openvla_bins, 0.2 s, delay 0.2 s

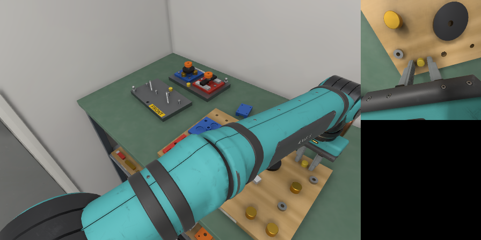R 358 119 603, 8 73 68, -62 -50 61, 30. Camera 560, -8 -73 -68

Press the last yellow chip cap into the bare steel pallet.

128 128 128 128 128 128 0
